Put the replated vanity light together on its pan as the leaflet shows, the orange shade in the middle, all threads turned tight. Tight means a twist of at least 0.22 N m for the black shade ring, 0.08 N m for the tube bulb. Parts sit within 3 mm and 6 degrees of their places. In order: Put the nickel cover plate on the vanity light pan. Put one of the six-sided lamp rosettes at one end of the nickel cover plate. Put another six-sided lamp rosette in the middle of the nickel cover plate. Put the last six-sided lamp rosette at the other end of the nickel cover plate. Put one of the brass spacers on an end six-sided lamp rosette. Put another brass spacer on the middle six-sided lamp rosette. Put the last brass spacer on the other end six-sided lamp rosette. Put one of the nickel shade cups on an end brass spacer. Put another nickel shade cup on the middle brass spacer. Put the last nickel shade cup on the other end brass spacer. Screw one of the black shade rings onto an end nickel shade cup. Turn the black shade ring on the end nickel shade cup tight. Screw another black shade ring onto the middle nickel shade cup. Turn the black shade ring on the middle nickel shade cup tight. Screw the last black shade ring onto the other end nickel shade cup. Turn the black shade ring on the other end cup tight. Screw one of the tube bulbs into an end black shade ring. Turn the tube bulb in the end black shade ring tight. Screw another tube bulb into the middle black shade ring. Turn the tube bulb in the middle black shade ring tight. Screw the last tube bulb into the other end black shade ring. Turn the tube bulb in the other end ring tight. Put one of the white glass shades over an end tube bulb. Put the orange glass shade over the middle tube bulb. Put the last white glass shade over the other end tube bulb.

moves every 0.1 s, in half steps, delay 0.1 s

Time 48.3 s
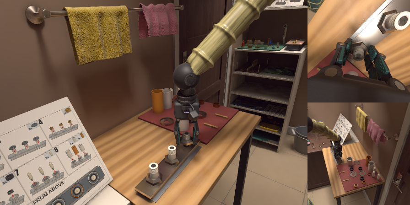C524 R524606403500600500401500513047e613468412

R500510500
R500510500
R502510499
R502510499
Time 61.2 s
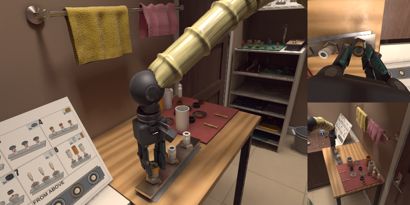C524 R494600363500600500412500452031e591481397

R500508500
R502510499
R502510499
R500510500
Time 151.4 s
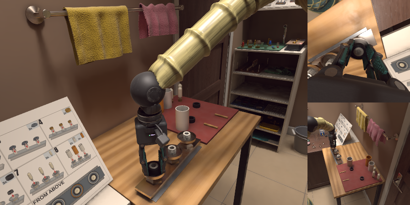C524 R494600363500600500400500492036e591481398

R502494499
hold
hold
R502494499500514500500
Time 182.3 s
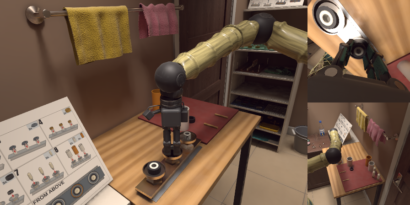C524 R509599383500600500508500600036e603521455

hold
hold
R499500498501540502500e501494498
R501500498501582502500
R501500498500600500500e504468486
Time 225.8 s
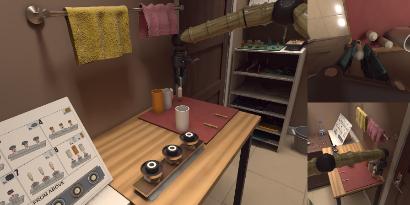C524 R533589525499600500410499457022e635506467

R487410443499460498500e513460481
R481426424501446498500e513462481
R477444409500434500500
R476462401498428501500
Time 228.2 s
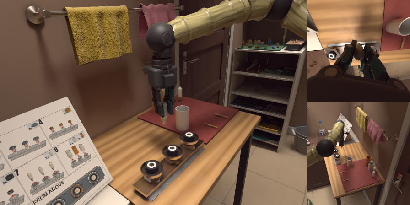C524 R504574398500600500586500550022e614500450

R476512399500426500500e442522465
R476510399498426501500e441524463
R478512398498428499500e442526461
R481518408500434500500e447526462
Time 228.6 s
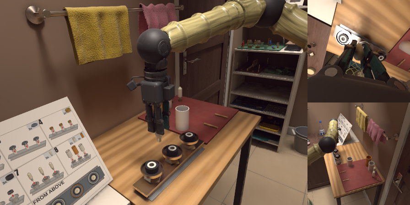C524 R499577376500600500545500589022e601504442

R481524422500442500500e452528466
R488528452498464501500
R495532476498482501500
R500520492
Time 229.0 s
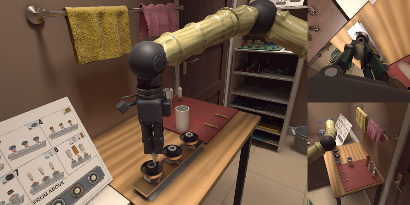C524 R495583362500600500511500599022e590510435

hold
hold
hold
hold
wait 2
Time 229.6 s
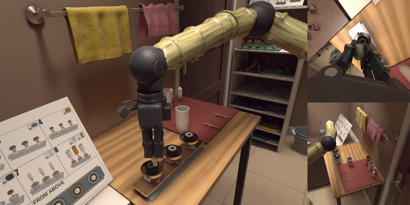C524 R495584361500600500509500600022e589511435

R502500499
hold
R501500502
hold
R500500500
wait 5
R499500496
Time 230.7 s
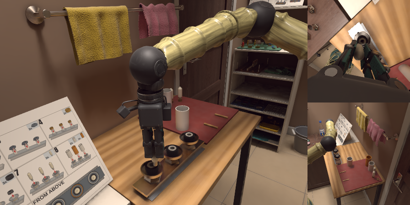C524 R495585361500600500509500600022e590511435

R498500492
R499500490
R499500490
R499500490
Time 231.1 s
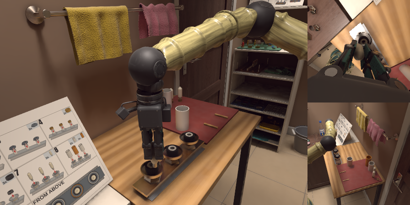C524 R495585360500600500509500600022e589511434

R499500490
R500502492
R499506496
R499508498
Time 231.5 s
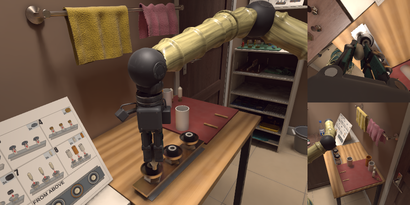C524 R495585358500600500509500600022e588511433

R499510498
R500510500
R500510500
R500510500
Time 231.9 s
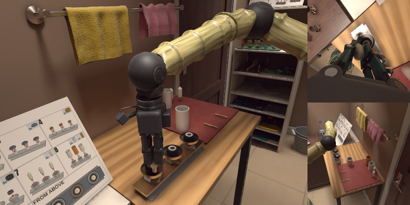C524 R495587358500600500509500600022e588512433

R500510500e497510503
R500510500e497510505
R500510500e499506502
Re498504501
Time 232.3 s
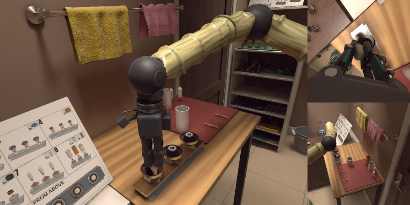C524 R495590358500600500509500600022e587513433

R501504498
hold
hold
R499502498500544500500
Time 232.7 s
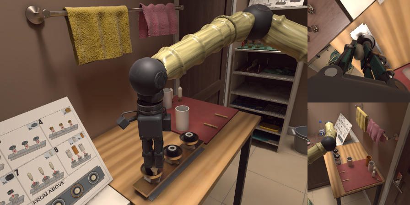C524 R495590358500600500510500600022e587513433

R499502498500588500500e507468483
R500500500500604500500
R500500500501604502500e508462479
R500500500501604502500
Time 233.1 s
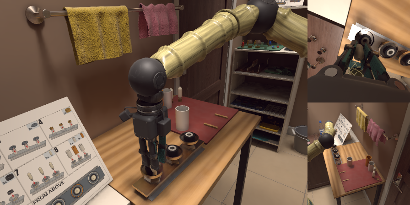C524 R495590358500600500566500575022e588508430

R500500500500606500500
R500500500500608500500e510454464
R500500500502608501500
R502498499502610501500e510454457
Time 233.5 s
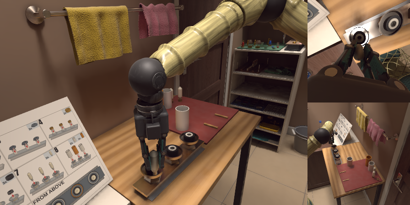C524 R495590358500600500600500503022e590498423

R502498499500612500500
R500498500500612500500
R502498499500614500500e507452441
R502498499500614500500
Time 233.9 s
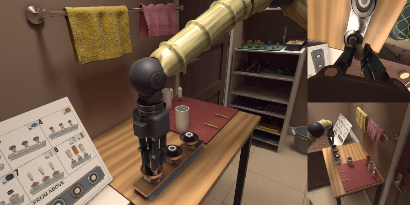C524 R495590358500600500567500426022e592488413

R502500499500616500500
R501500498502616499500e507460425
R501498498502616499500
R501498498500616500500
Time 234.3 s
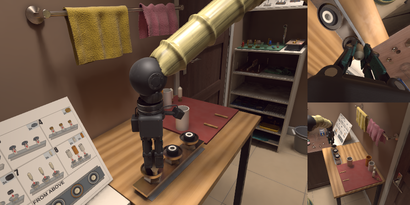C524 R495591358499600500485500401022e594478398

R501498498500616500500
R501498498502608499500e504478417
R501498498500598500500
R500500500500590500500e501492462
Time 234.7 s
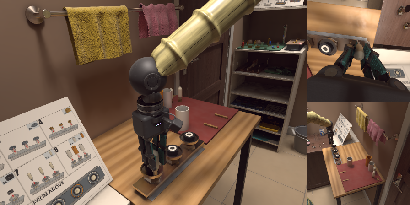C524 R495591358500600500415500447022e596471380

R500500500500586500500e498500494
R500500500500586500500e498502507
R502500499498586501500e500502508
R502500499498588501500e499500504
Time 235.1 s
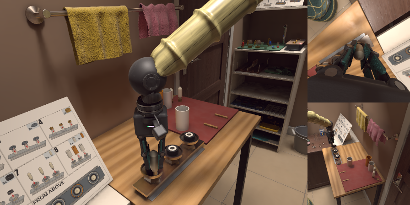C524 R495590358500600500401500511022e596470376

R499500498500588500500e499502502
R499500498500562500500e497502503
R501500498500524500500
hold
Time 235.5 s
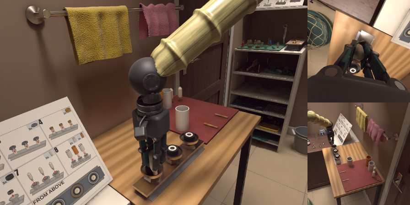C524 R495591358500600501420499559022e596470376

R502500499498500499500
R500500500498500499500
R499500498499498498511
R501500498500472500500
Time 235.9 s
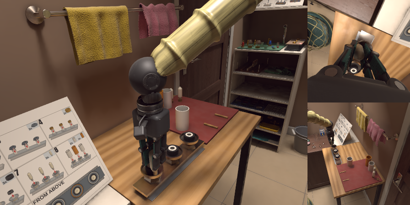C524 R495591358500600500420500560022e596470376

R500500500500432500500e496514556
R499500504500404500500
R499502504499390498500e492530586
R499500498499384498500
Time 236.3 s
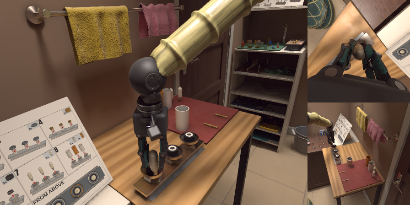C524 R495591358500600500400500508033e595473386

R500500500500386500500e491538580
R500502500500386500500
R500502500499384498500e490546572
R502502499499382498500
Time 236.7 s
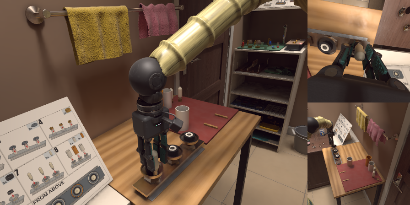C524 R495591358500600500431500428033e593481403

R500502500500384500500e490548564
R500500500500386500500
R500500500499388498500e490550549
R499502498499388498500e489552547
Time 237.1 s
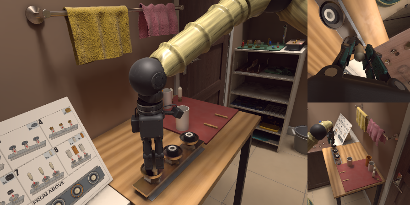C524 R495590358500600500512500401033e591491417

R500502500500390500500e490550543
R502500499500392500500
R501500498500392500500e491546532
R499500498500394500500
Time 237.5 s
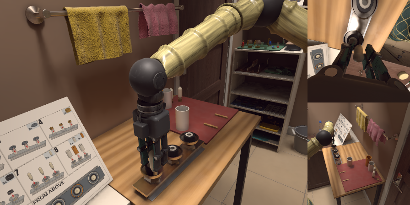C524 R495590358500600500582500443033e589502426

R500502500500396500500e491544526
R500500500500396500500
R500502500499394498500e491540519
R499502498501394498500e489542518
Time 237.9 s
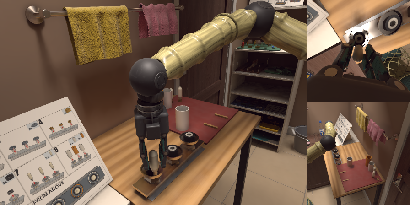C524 R495590358500600500598500520033e588511432

R499500498500394500500
R500500500500396500500e494534516
R502500499500398500500
R500502500500404500479e495532512
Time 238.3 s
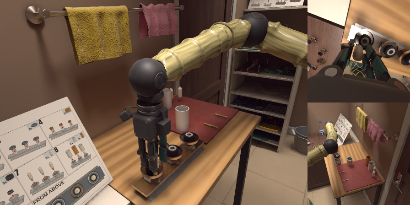C524 R495590358500600500553500585033e586520436

R500500500500434500500
R500500500500474500500
R499498498500494500500
R499500498500500500500
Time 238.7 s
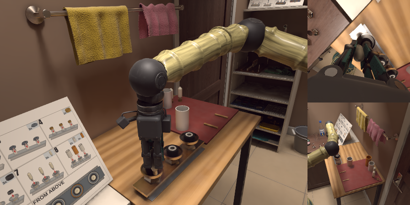C524 R495591358500600500516500599021e585524438

R500500500500526500500e499496498
R502500499500562500500
R502500499500586500500e506474492
R499500498500596500500
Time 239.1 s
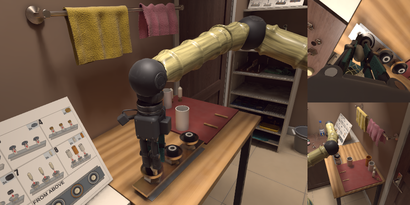C524 R495591358500600500545500589021e585522437

R499500498500602500500e506466484
R500498500500604500500e506466486
R502498499500604500500e507464483
R500498500501606502500e507462481
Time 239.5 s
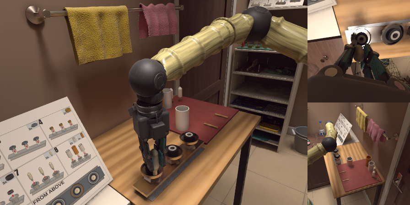C524 R495591358500600500595500532021e587515434

R499500498502606501500
R500498500500606500500e507458473
R500498500500606500500
R500498500501606502500e508458470
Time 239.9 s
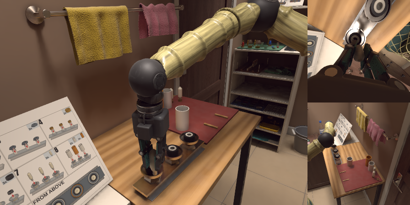C524 R495591358500600500588500453021e588506429

R500498500501606502500
R500498500500606500500e507456462
R500498500502608499500e508456458
R500498500502610499500
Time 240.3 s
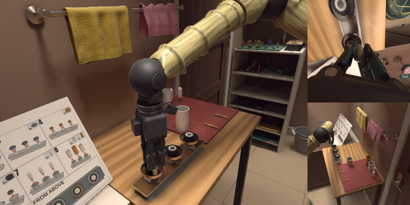C524 R495591358500600499525499403021e590497422

R500498500502610501500e510452449
R500498500502612501500
R500500500500614500500e511452438
R500498500500616500500e510454434
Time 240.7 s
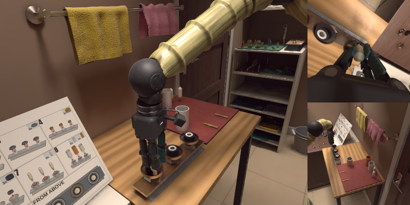C524 R495591358500600500443500418021e592486411

R500498500502616501500
R500498500502610501500e509460426
R500498500502598499500
R501500502500572500500
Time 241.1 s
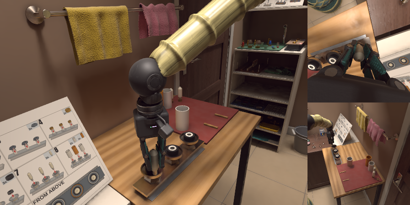C524 R495591358500600500401500488021e594477395

R500498500500536500500
hold
hold
hold
R500500500500462500511e497512532
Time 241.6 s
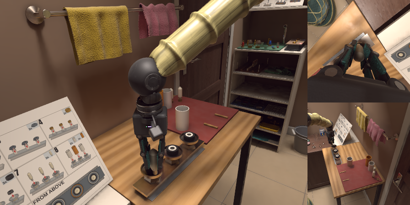C524 R495591358500600500401500513021e595474388

R500500500500424500500
R501502502500402500500e494532571
R500502500500390500500
R499502498500386500500e491544574
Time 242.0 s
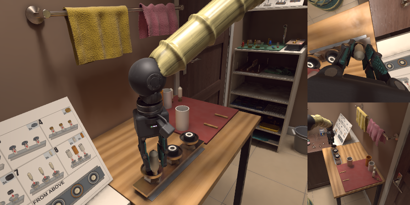C524 R495591358500600500406500465032e594478398

R500500500499384498500
R501500502499388498500e489548562
R499500498500388500500
R499502498500388500500e490550551
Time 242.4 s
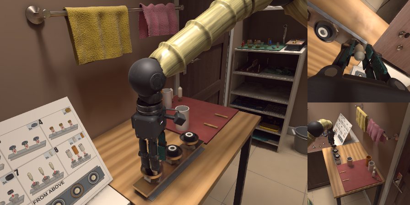C524 R495591358500600500467500406032e592488413

R500502500499390498500
R500502500499392498500e490548543
R500500500500394500500
R501502498500394500500e491546534
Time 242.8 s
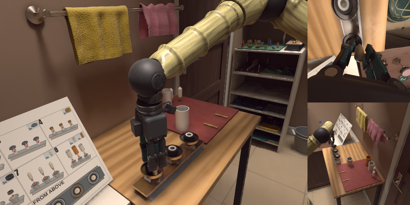C524 R495591358500600500549500413032e590499423

R502502499500394500500
R500502500500394500500e492544528
R500498500500394500500
R500500500499394498500e490542522
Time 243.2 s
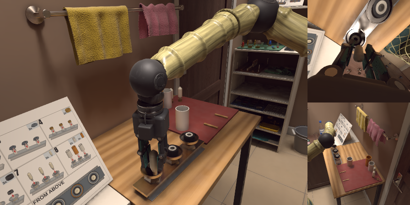C524 R495591358499600500597501476032e588508430

R499500498499396498500e489544520
R499502498500394500500e491540517
R500502500500396500500e492536515
R502500499500398500500e494534514
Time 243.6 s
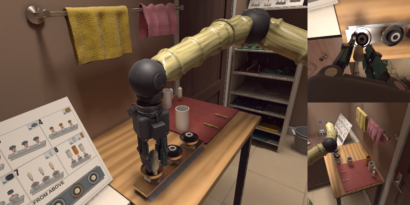C524 R495591358500600500584500554032e586517435

R500500500500404500500
R500500500500412500480e494528508
R499500498500440500500
R499502498500476500500
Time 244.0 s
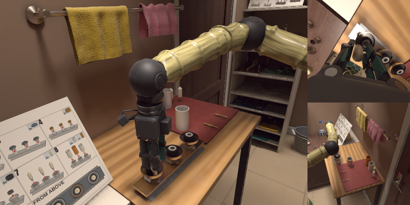C524 R495591358500600500527500596032e585524438

hold
hold
R500500500500526500500
R500500500500562500500e503484495
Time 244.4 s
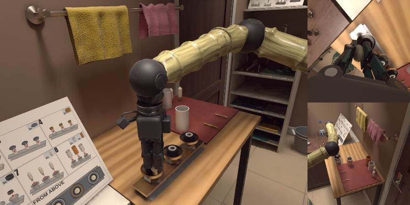C524 R495591358500600500516500599022e585525438

R502500499500584500500
R502500499500594500500e505470488
R500500500500602500500e504470486
R499500498500604500500e506466484
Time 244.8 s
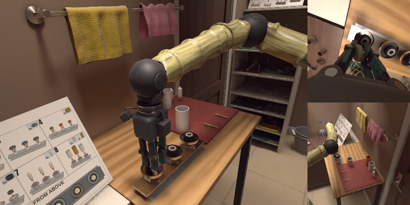C524 R495591358500600500568500573022e586519436

R500500500500606500500e505464482
R500500500502604501500e507462481
R500498500502604501500
R500498500500606500500e509458474
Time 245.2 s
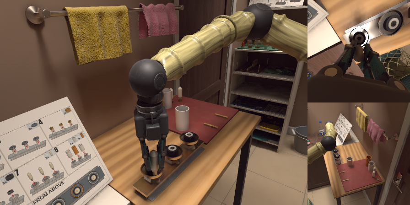C524 R495591358500600500600500502022e587512432

R500498500500606500500e507462475
R500498500502606501500
R500500500502606501500e509454466
R500500500502606501500
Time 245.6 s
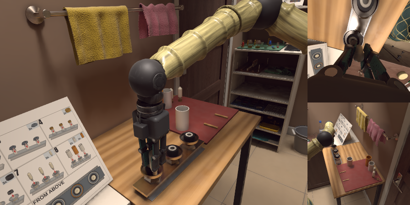C524 R495591358500600499570500428022e589502426

R500500500500610500500e509454460
R500498500500610500500
R500498500502610499500e508454452
R500498500502614499500
